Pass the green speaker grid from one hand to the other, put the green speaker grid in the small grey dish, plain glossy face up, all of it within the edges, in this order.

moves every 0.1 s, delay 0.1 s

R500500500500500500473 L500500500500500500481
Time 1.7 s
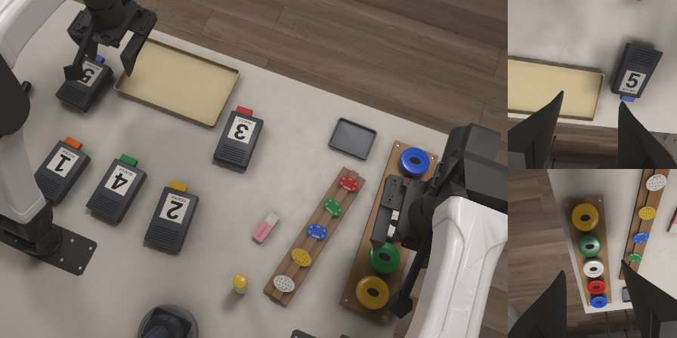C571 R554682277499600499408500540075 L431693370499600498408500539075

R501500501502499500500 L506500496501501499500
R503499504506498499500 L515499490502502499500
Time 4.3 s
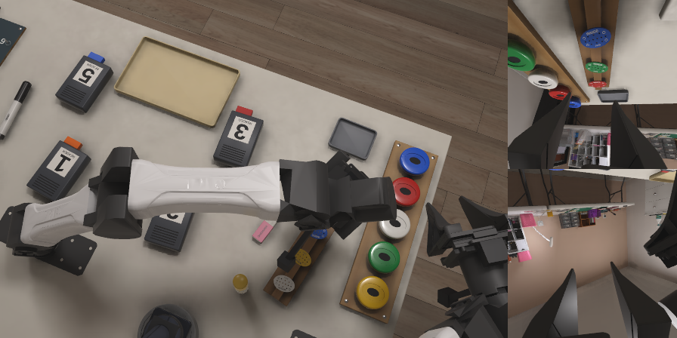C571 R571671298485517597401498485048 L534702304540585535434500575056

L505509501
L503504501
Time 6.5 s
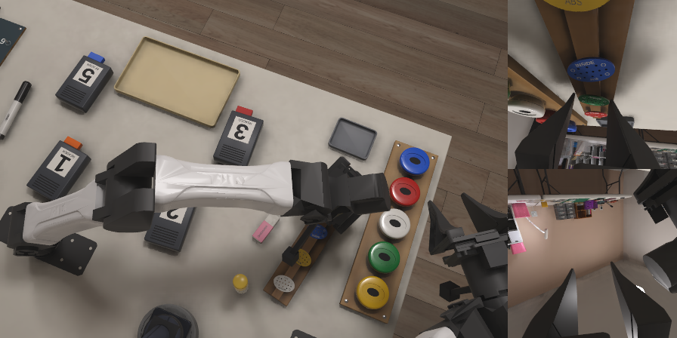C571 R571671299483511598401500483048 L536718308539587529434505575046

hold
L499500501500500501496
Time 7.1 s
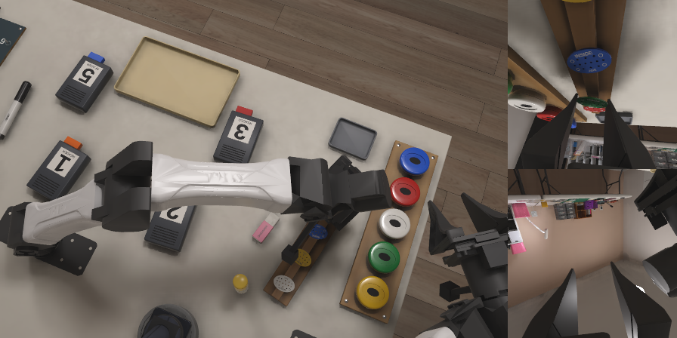C571 R571671299483511598401500483048 L535713309540587527434507575039

L498468513488500489500
L498470515486500487500
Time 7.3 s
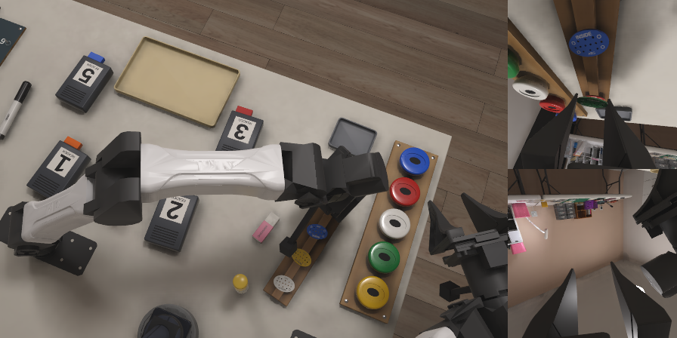C571 R571671299483511598401500483048 L535707312546587520435517574039

L500474515485500486500
L500477514485501486500
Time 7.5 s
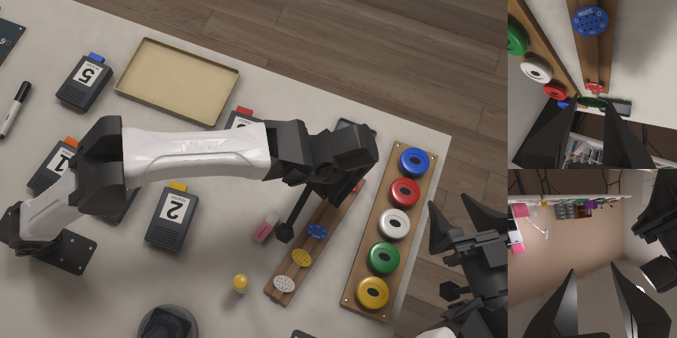C571 R571671299483511598401500483048 L535703315553584511437531571039

L499480513486501486500
L498481512486500486500
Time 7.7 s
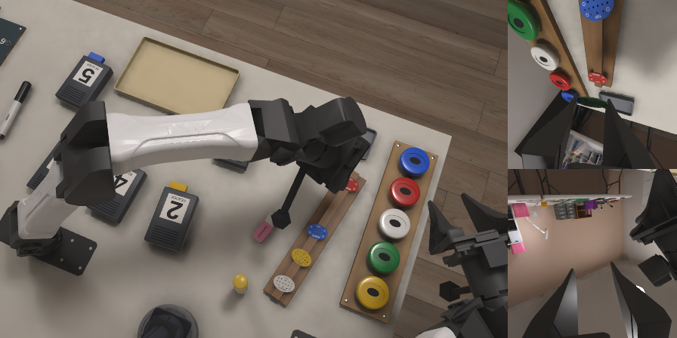C571 R571671299483511598401500483048 L535700317559581504439540569039

L498482512485500487500
L498481512485500486500
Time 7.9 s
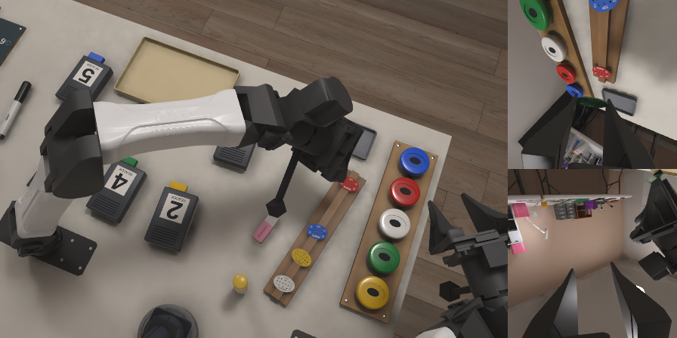C571 R571671299483511598401500483048 L534696320567574495444555563039

L498481513485500486500
R498500501500499500500 L497481513485500486500
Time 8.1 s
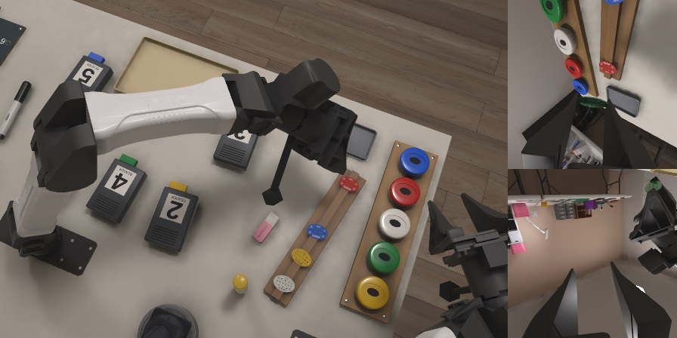C571 R571671299483511598401500483048 L534694322573567487450566556039

R492500507500497500500 L499482513485500486500
R485499514500494500500 L498483513486500486500
